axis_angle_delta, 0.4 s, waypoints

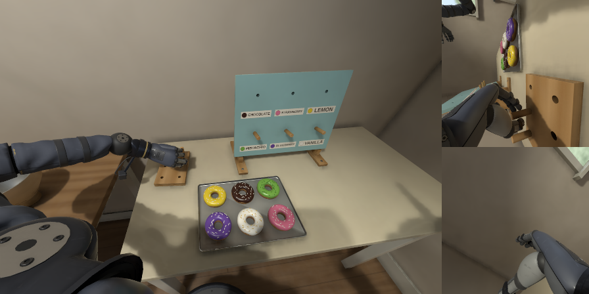R 473 -428 472, 100 2 -1, 2 -100 -3, 96, tips 15 -12 123, 21 106 124, 4 106 125, -13 107 122, -28 104 102. L 467 370 55, 71 -4 -70, 6 100 0, 16, tips 15 -29 124, 23 -59 126, 7 -61 126, -10 -40 66, -21 -39 60. Head 24 42. Camera 127 34 533, 68 30 -67, 41 -91 0

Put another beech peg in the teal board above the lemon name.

right position: 0.0 0.0 0.0
left position: 0.0 0.0 0.0; gripper: 0.0; thumb: 0.0 -0.2 0.0; index: 0.0 0.5 0.0; middle: 0.0 1.0 0.0; little: 0.1 0.0 -0.1
head: -0.2 0.0
